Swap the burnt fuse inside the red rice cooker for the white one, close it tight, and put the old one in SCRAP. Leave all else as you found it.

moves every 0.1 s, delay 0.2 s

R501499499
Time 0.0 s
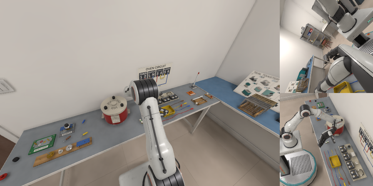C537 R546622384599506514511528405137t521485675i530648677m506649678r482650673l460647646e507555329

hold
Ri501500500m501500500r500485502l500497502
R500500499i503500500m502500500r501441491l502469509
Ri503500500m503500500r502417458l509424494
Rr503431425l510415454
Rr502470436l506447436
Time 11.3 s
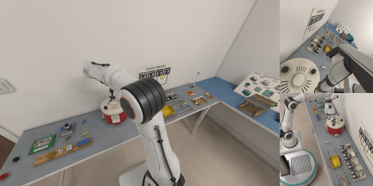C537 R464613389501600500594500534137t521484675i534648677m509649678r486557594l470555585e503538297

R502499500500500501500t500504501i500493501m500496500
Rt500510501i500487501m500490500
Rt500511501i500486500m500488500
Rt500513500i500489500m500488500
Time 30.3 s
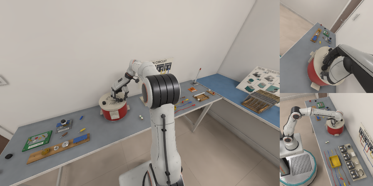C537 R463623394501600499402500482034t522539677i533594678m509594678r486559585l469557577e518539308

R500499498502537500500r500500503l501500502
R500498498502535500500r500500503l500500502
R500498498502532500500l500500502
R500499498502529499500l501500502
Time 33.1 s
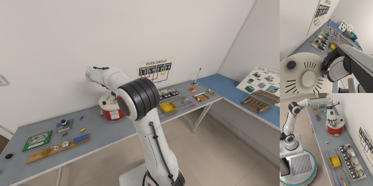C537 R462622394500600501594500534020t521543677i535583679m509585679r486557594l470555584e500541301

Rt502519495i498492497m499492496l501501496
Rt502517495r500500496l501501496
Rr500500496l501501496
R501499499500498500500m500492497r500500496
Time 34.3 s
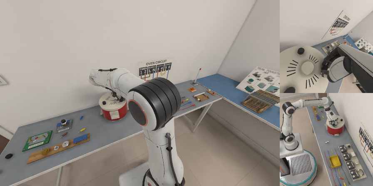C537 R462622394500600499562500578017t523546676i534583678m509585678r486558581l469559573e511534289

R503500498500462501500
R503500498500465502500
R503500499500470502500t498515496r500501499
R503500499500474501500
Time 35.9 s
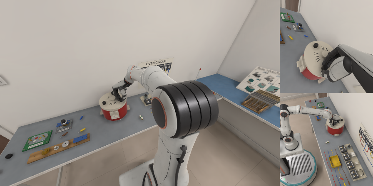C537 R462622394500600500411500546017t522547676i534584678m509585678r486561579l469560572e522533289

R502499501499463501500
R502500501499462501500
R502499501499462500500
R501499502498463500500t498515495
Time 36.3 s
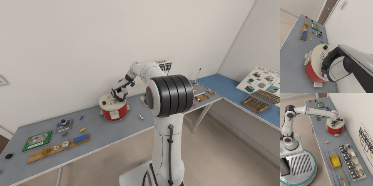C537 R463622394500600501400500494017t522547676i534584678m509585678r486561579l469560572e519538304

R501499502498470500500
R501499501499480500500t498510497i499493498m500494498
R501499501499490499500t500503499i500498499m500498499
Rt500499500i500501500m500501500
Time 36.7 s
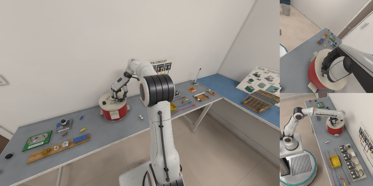C537 R463622394499600501415500448017t522547676i534584678m509585678r486561579l469560572e514545317

R501499500499501500500t500499500i500501500m500501500
R501499500500504500500t500498500i499501500m500502500
R501499499500510500500t500497500i499502500m500502500
R501499499500518500500t500494500i499508499m500506499r500499502l500499502
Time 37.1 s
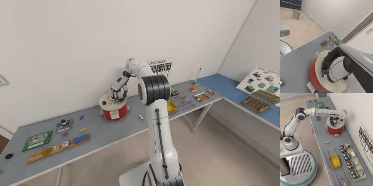C537 R463622394500600500417500444020t522545676i535586679m509587679r486561579l469560572e514546319

R501499499500527500500t500496500i500508499r500499505l501497504
R501499498501534500500i500505500r500498505l501497508
R500499498501538500500t499499500m500501500r500498509l500499505
R500499498501538500500i500499500r500499506l500500503
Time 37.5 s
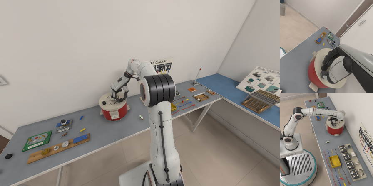C537 R463622394500600499406500466032t522540676i534593678m509593678r486560582l469558574e516542312

R501499498502538500500r499501505l501500502
R501498498502537500500r500500503l501500502
R500498498502535500500r500500503l500500502
R500499498502532500500r500499502l500500502
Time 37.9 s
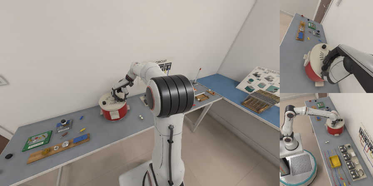C537 R463623394500600498404501529033t521539676i534594678m509594678r486558591l469557581e521534291

R500499498502529499500r500499502
R500499498502526499500l501499502
R500499499502524499500
R500499499501523499500
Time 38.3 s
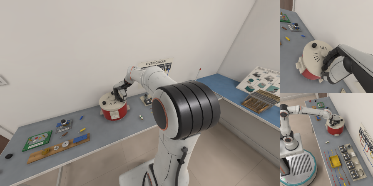C537 R463623394500600499425501566033t521539676i534594678m509594678r486557593l469557583e523532282

R500498499501521499500
R500499499501520499500
R500499499501521499500
R500500500501521499500
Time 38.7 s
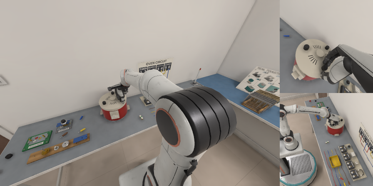C537 R463622394500600499455501589033t521539676i534594678m509594678r486557594l470556584e524531276

R500499500501523499500
R500499499500527499500
R500499500500531499500
R500499500501535498500
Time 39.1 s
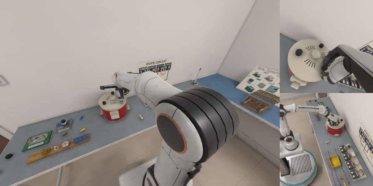C537 R462622394499600500482500598033t521539676i534594678m509594678r486557594l470556584e524531276

R499499501501537498500
R499499500500537498500
R500500500500537499500
R500500500500538499500
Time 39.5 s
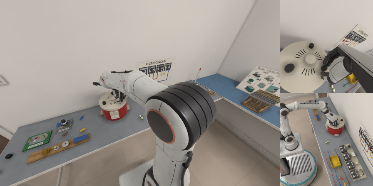C537 R462622394499600500532500595033t521539676i534594678m509594678r486557594l470556584e518532282

R500500500499538498500
R499500500499536499500t500503500i500497500m500497500
R500500500499529499500t500504500i500496500m500496500
R500500499499521499500t500504500i500496500m500495500
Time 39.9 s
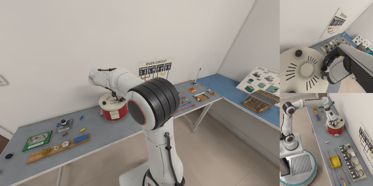C537 R462622394499600501582500558033t521539676i534593678m509594678r486557594l470556584e505537296

R501500499499511499500t500504500i500496500m500495500
R501500500499504500500t500503500i500496500m500495500
Rt500504500i500496500m500495500
Rt500499500i500495500m500501500
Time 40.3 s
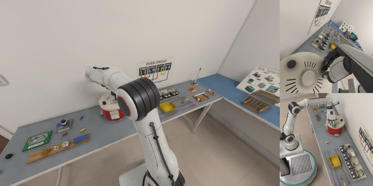C537 R462622394500600501594500535024t521544676i534589678m509588678r486557594l470556584e500540301

Rt500501500i499500500m500499499
R501500499t501507498i499498499m500496498r500500498l500500499
Rt501512497i499496498m500493498r500500496l501500496
Rt501510497r500500496l501501496
R501499499500499500500t501511497r500500496l501501496
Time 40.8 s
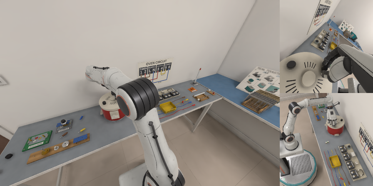C537 R462622394500600500594500534021t521545677i533586678m509587678r486557594l470556584e500541302

R501499499500492500500i499496499r500500496l501501497
R501499499500483500500r500500496l501501497
R502499498500473500500r500501496l500501497
R502499498500465501500t500512497i499495499m499493498r500501496l500501497
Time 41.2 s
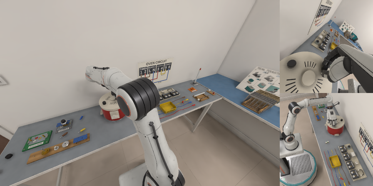C537 R462622394500600500592500539019t522546676i534585678m509586678r486557588l470557579e501540300

R502499499500462501500t500514496i499494498m499493497r499501496l500501497
R502499499500462501500t499515496i499493498m500492497r499501496l500501497
R502499499501462501500m500493497
R502499498501462501500r500502498l500501498
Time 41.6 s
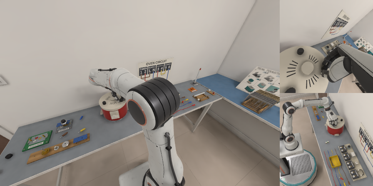C537 R462622394501600499564500577018t522546676i533585678m508585678r486558583l470558575e510535290

R502500498500464501500
R502500499500465502500
R502500499500469502500r499502499
R502500499500472502500
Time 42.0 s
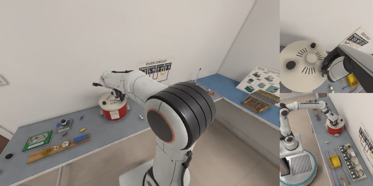C537 R462622394501600499513501599018t522547676i534585678m509586678r486559580l469560572e520532280

R502500499500475501500
R502500499500478501500
R502501499500479501500
R502501499499480502500
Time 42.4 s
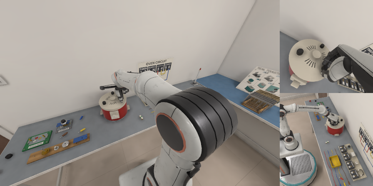C537 R462622394501600500466500594018t522547676i534585678m509586678r485561579l469560572e524531276

R502500499499479501500
R502500500499477501500
R501500500499475501500
R501500500499474501500t498514496
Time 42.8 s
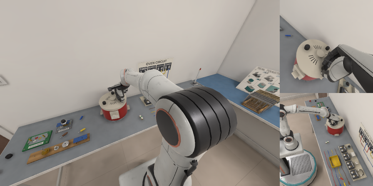C537 R463622394501600500439500579018t522547676i534586678m509586678r485561579l469560572e523531279

R501500500499472501500
R501500500499469502500
R501500500499466502500
R501500501499463501500
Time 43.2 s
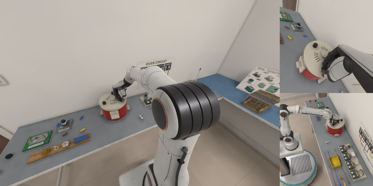C537 R463622394501600501413501549018t521547676i534585678m509586678r485561579l469560572e522533288

R501500501498463500500
R501500501498462500500
R500500501498462500500
R500500501498463500500
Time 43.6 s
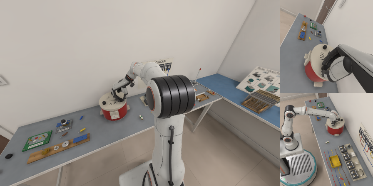C537 R463622394501600501400501496018t521547676i534585678m509586678r485561579l469560572e519538304

R500500501498469500500
R500500501498477500500t499512497i499495499m500494498
R500499500499488500500t500504499i500498499m500498499
Rt500499500i500500499m500501500
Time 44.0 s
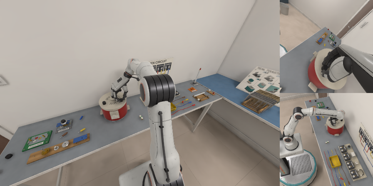C537 R463622394500600501414500449018t521547676i534585678m509586678r485561579l469560572e514545317

Ri500501500m500501500
R500500500499503500500t499498500i500502500m500502500
R500499499499509500500t499498500i500502500m500502500
R501499499500516500500t499495500i499505500m500505500r500499501l500499501
